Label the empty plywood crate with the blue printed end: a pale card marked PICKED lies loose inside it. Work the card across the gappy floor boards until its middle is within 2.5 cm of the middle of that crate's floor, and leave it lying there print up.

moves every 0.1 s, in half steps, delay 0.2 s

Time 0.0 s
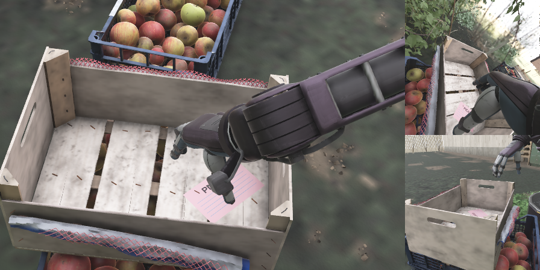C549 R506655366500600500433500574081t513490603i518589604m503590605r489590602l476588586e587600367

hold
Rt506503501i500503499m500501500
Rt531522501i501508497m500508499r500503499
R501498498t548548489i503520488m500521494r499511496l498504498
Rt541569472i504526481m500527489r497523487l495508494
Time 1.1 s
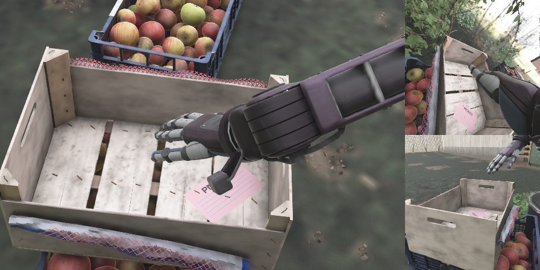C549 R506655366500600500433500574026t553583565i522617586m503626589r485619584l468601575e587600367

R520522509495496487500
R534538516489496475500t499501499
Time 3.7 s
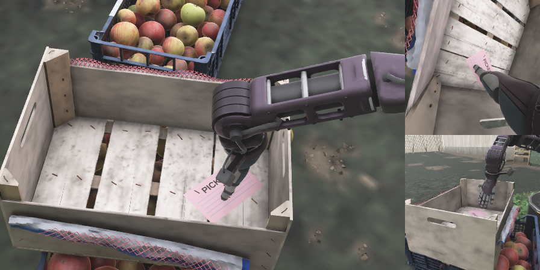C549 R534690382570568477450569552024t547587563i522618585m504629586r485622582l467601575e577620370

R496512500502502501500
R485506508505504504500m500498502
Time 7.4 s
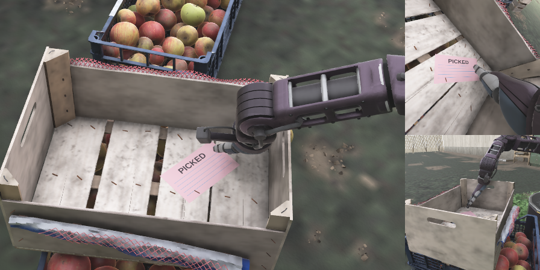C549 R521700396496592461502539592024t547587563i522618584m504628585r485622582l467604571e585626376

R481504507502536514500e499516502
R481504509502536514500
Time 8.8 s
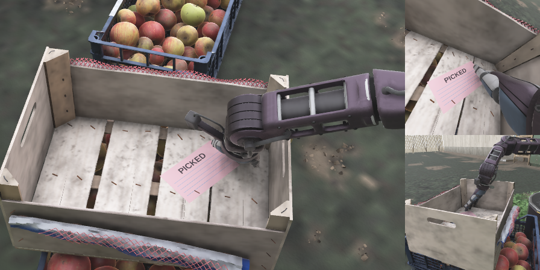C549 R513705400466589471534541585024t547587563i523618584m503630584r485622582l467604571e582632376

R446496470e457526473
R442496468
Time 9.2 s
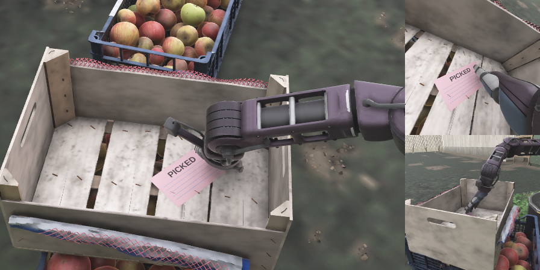C549 R504704395467590471534540585025t547587563i523618584m503631583r485622582l467605570e575634372

R446496470m501496504
R453496474
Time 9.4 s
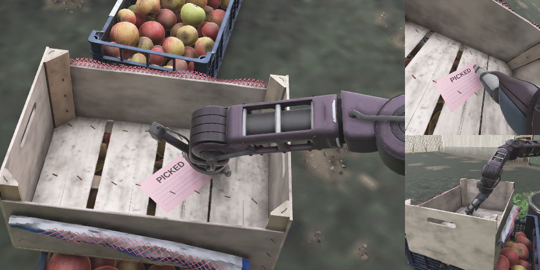C549 R499704392467590471534540585025t547587563i523618584m503631583r485622582l466605570e571637368

R466492482m500497504
R483480490
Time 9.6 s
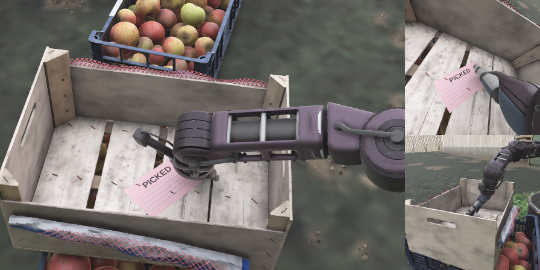C549 R494703390467590471534540585024t547587563i523618584m504629585r485622582l467605570e565639364

R495474497
R500478500m500499500
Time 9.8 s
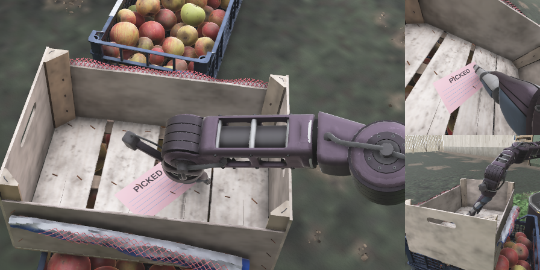C549 R491703388467590471534540585024t547587563i523618584m504629586r485622582l467605570e562640360

Rm500501498
Rm500502498
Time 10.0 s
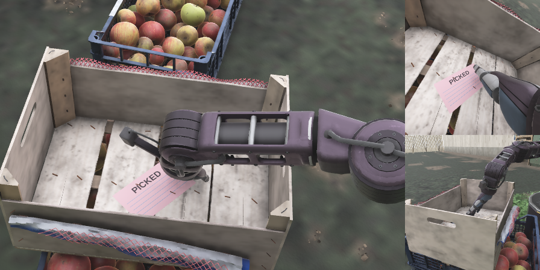C549 R491700388466589471534541585023t547587563i523618584m504627588r485622582l467605570e561639359

Rm500502498
hold
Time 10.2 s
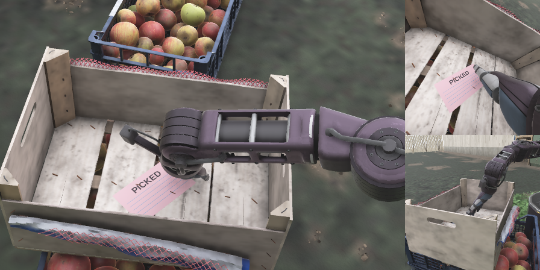C549 R491700388466589470534541585023t547587563i523618584m504627587r485622582l467605570e562638360

hold
R503470499
R505442498
R508410497
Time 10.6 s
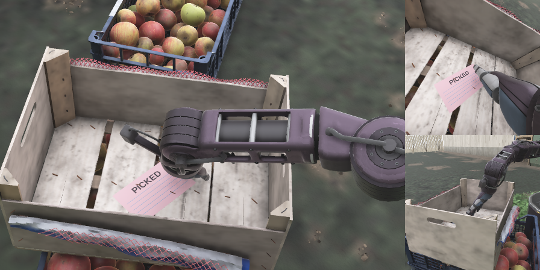C549 R491700388466589470534541585024t547587563i523618584m504629586r485622582l467605570e562638360

R509398495
R510386493e514426502
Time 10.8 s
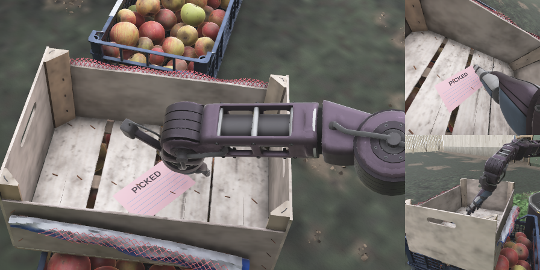C549 R491695388466589471534541585024t547587563i523618584m504629585r485622582l467605570e563635361

R511386492e512420493
R512388488e511418485
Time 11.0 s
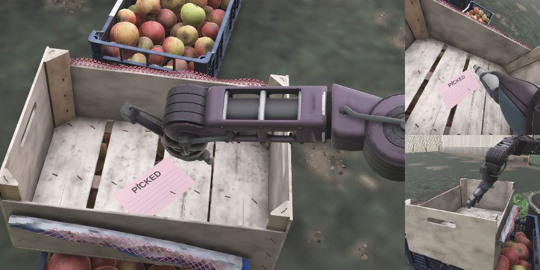C549 R492686388466589471534541585024t547587563i523618584m504629585r485622582l467605570e565629362

R513392486
R512406484e510438483
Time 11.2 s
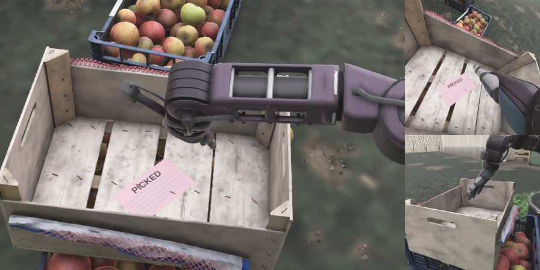C549 R493675387466589471534541585024t547587563i523618584m504629585r485622582l467605570e566621362

R511426485e509452485
R507456490
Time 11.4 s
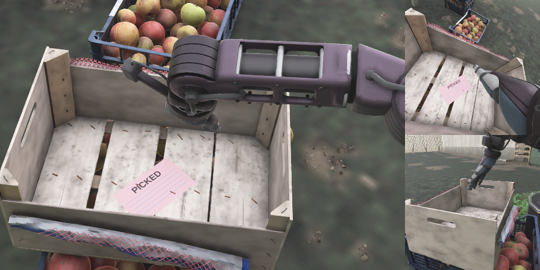C549 R494664386466589471534541585024t547587563i523618584m504629585r485622582l467605570e567614360

R503480495
hold
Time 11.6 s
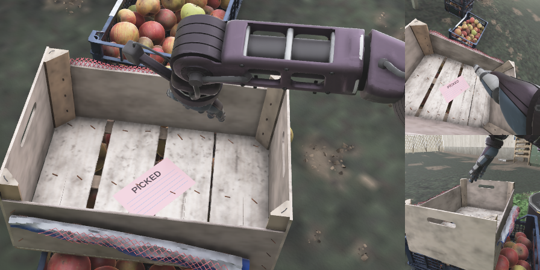C549 R495657385466589471534541585024t547587563i523618584m504629585r485622582l467605570e568609359

hold
hold
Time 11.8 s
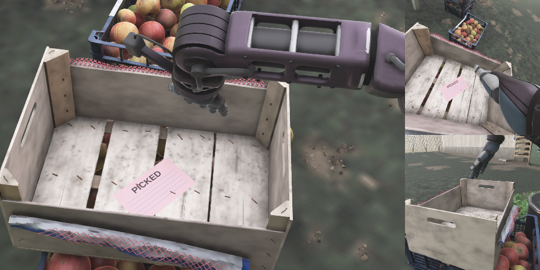C549 R496655384466589470534541585024t547587563i523618584m504629585r485622582l467605570e569608358

hold
hold
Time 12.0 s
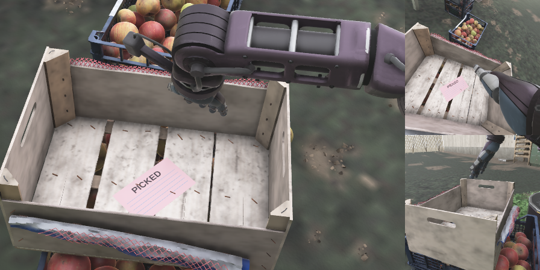C549 R495654384466589470534541585024t547587563i523618584m504629585r485622582l467605570e568608358

hold
hold
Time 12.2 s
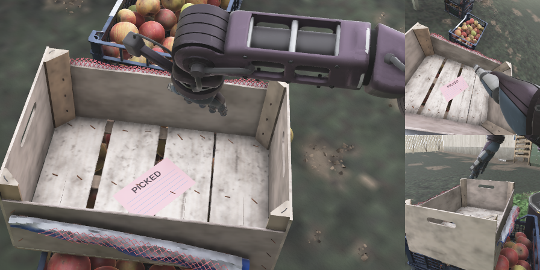C549 R495655384466589470534541585024t547587563i523618584m504629585r485622582l467605570e568608358

hold
hold
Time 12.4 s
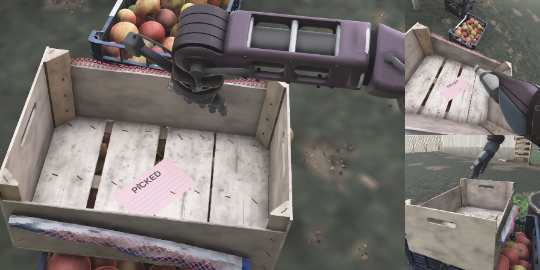C549 R495655384466589470534541585024t547587563i523618584m504629585r485622582l467605570e568608358

hold
hold
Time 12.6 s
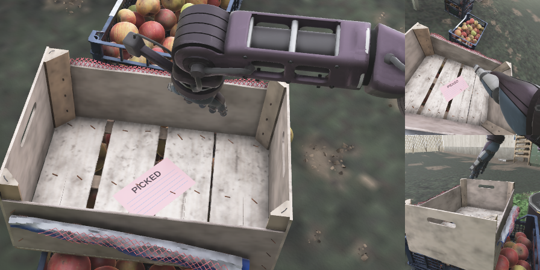C549 R495655384466589470534541585024t547587563i523618584m504629585r485622582l467605570e568608358

done
